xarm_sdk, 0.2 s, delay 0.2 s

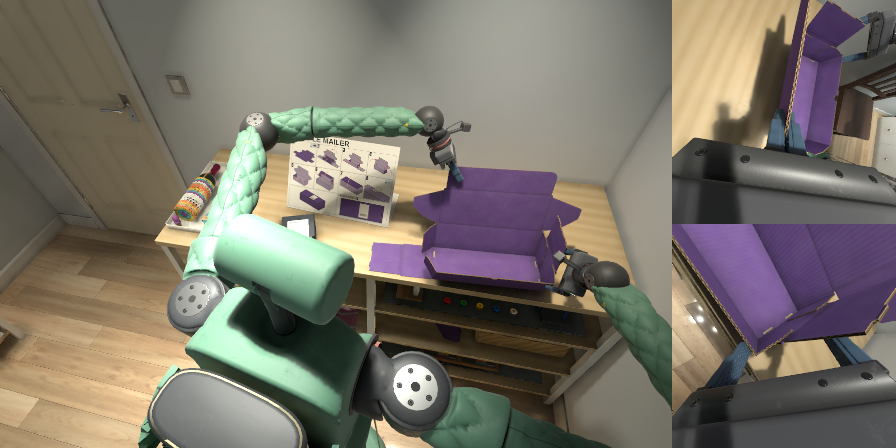R 651 -532 946, 59 29 -75, 80 -10 59, 101. L 789 -193 1095, -5 -58 -82, -95 -23 22, 2. Base. Camera -185 -260 1902, 60 32 -74, 40 -91 -7
right.set_servo_cartesian([650.7, -531.7, 945.5, 141.6, -17.0, 96.0])
right.set_gripper_position(784)
left.set_servo_cartesian([789.1, -192.6, 1095.1, 165.0, -32.3, -68.5])
left.set_gripper_position(18)
base.move(0.0, 0.0, 0.0)

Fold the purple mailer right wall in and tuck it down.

right.set_servo_cartesian([675.7, -526.0, 956.1, 132.9, -17.8, 98.6])
left.set_servo_cartesian([725.1, -207.9, 1104.6, 180.5, -32.7, -77.7])
left.set_gripper_position(0)
